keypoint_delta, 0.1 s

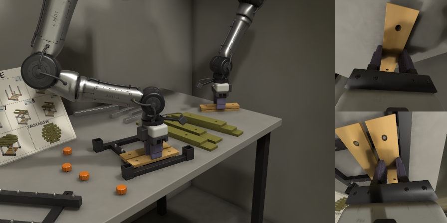R -50 539 1091, 0 100 0, 55 0 -84, 24. L 221 550 1581, 0 100 0, -12 0 99, 41. Base. Camera 1317, 0 35 94, 100 1 0

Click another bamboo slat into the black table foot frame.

R500484496503500494498500502 L491475492501500490500500508 B500500500
